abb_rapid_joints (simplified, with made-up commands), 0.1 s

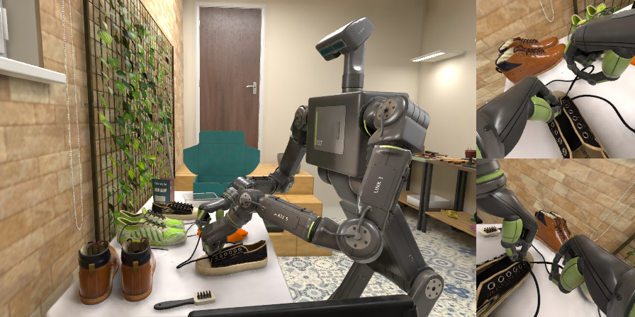R joints 4 30 -31 112 6 -39 37, 473 -115 84, 35 28 -90, 90 18 40, 0, tips 18 38 106, 19 52 108, 7 44 67, -10 42 59, -21 41 53. L joints 27 15 -53 97 16 -64 49, 457 -36 55, -7 -27 -96, -98 22 0, 0, tips 15 -41 124, 17 -51 126, 6 -44 68, -10 -40 61, -21 -40 55. Torso joints 453. Base. Camera 643 811 467, -29 -95 -13, -96 29 2
T_ROB_R: MoveAbsJ [3.8,30.3,-30.8,111.7,6.5,-38.6,36.5], v10, fine, tool0;
T_ROB_R: g_MoveTo 0.0;
T_ROB_R: Set_thumb [17.9,37.9,106.4];
T_ROB_R: Set_index [19.2,51.7,108.0];
T_ROB_R: Set_middle [6.6,43.6,67.2];
T_ROB_R: Set_ring [-9.8,41.9,59.3];
T_ROB_R: Set_little [-21.4,40.8,53.5];
T_ROB_L: MoveAbsJ [26.7,14.6,-52.6,96.8,15.6,-64.1,48.7], v10, fine, tool0;
T_ROB_L: g_MoveTo 0.0;
T_ROB_L: Set_thumb [14.8,-40.8,123.8];
T_ROB_L: Set_index [17.1,-51.4,125.7];
T_ROB_L: Set_middle [6.2,-43.7,67.9];
T_ROB_L: Set_ring [-9.8,-40.4,60.9];
T_ROB_L: Set_little [-21.2,-40.0,54.9];
Set_torso [452.6];
Set_base [0.0,0.0,0.0];

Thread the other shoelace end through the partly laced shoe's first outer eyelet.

T_ROB_R: Set_thumb [17.9,41.1,104.5];
T_ROB_R: Set_index [20.2,48.6,106.1];
T_ROB_R: Set_middle [6.5,43.6,67.3];
T_ROB_R: Set_ring [-9.9,41.8,58.9];
T_ROB_R: Set_little [-21.1,40.8,53.4];
T_ROB_L: MoveAbsJ [27.0,14.2,-52.6,96.5,15.8,-64.5,48.7], v20, fine, tool0;
T_ROB_L: Set_thumb [14.8,-34.1,124.4];
T_ROB_L: Set_index [15.6,-59.8,126.1];
T_ROB_L: Set_middle [6.2,-43.7,72.9];
T_ROB_L: Set_ring [-9.8,-40.0,63.5];
T_ROB_L: Set_little [-21.3,-39.0,57.9];
Set_base [-0.2,-0.1,0.0];
